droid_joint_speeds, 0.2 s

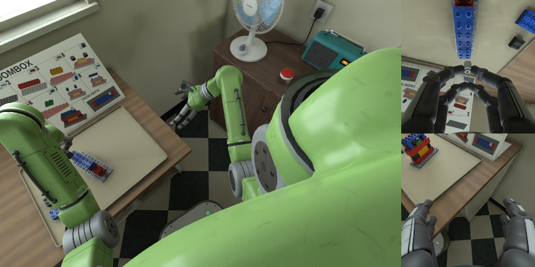R joints 24 -25 56 80 85 -120 64, 501 -193 912, 41 57 -71, 81 -58 0, 126, tips 18 -74 146, 18 74 147, -18 74 147, -18 -74 147. L joints -1 2 33 96 109 146 55, 552 240 951, 33 20 -92, -49 87 2, 9, tips 18 11 146, 18 -14 145, -18 -6 145, -18 4 146. Torso joints 707. Base. Camera 88 -34 1534, 39 -25 -89, -54 -84 0

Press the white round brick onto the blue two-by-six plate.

[0.00, 0.00, 0.00, 0.00, 0.00, 0.00, 0.00, 0.00, 0.000, 0.000, 0.000, 0.000, 0.000, 0.000, 0.000, 0.000, 0.000, 0.000, 0.000, 0.000, 0.02, 0.05, -0.23, 0.04, 0.24, -0.29, 0.24, 1.00, 0.000, 0.000, 0.000, 0.000, 0.000, 0.000, 0.000, 0.000, 0.000, 0.000, 0.000, 0.000, 0.000, 0.000, 0.000, 0.00]
